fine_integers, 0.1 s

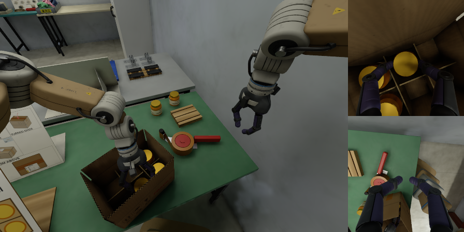R 436 -163 255, -4 -3 -100, -85 -53 5, 14, tips 0 -16 146, 0 15 147. L 256 158 83, -36 -23 -90, -54 84 0, 51, tips 0 33 146, 0 -34 147. Base. Camera 101 13 627, 68 11 -72, 16 -99 0
43606,-16317,25483,27096,-14962,-247,1414,0,-1558,14632,0,1515,14658,25576,15774,8288,7690,-26021,1715,5066,0,3336,14572,0,-3390,14686,0,0,0

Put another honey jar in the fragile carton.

43594,-16328,25481,27102,-14965,-239,1417,0,-1558,14636,0,1523,14653,25581,15786,8404,7705,-26039,1726,5605,0,3688,14569,0,-3749,14685,0,-3,0
